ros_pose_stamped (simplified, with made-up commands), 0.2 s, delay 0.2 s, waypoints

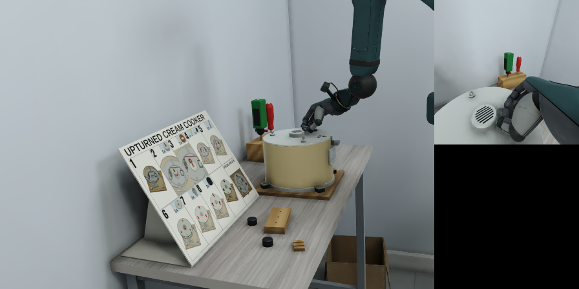R 223 -465 159, 57 -29 -77, -40 -92 5, 0, tips 18 36 106, 19 55 108, 7 44 67. Base. Camera 1092 635 499, -44 -86 -25, -87 48 -10
pose: {position: {x: 0.2228, y: -0.4648, z: 0.1587}, orientation: {x: 0.923, y: -0.185, z: 0.324, w: 0.090}}
gripper: {position: 0.0000}
thumb: {thumb_x: 0.0180, thumb_y: 0.0355, thumb_z: 0.1059}
index: {index_x: 0.0187, index_y: 0.0548, index_z: 0.1077}
middle: {middle_x: 0.0068, middle_y: 0.0436, middle_z: 0.0671}
base: {forward: 0.0000, left: 0.0000, turn_left: 0.000}

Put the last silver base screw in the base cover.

pose: {position: {x: 0.2183, y: -0.4654, z: 0.1616}, orientation: {x: 0.950, y: -0.145, z: 0.267, w: 0.076}}
gripper: {position: 0.0009}
thumb: {thumb_x: 0.0181, thumb_y: 0.0367, thumb_z: 0.1045}
index: {index_x: 0.0188, index_y: 0.0532, index_z: 0.1067}
middle: {middle_x: 0.0067, middle_y: 0.0436, middle_z: 0.0665}
base: {forward: -0.0001, left: 0.0000, turn_left: -0.001}
